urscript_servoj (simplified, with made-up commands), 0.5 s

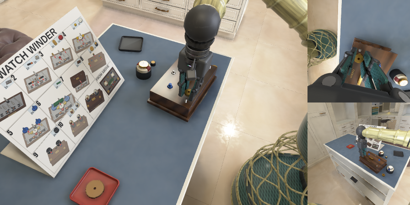R joints 120 31 80 104 116 90 11, 662 -13 103, 0 0 -100, 87 -49 0, 22. Torso joints 406. Base. Camera 768 517 653, 0 -65 -76, -100 -4 3
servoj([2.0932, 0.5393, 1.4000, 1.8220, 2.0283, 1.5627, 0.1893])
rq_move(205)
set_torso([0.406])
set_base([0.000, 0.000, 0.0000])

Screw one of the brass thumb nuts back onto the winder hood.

servoj([2.0894, 0.5264, 1.3980, 1.8105, 2.0260, 1.5591, 0.1888])
rq_move(233)
set_base([0.000, 0.000, -0.0001])
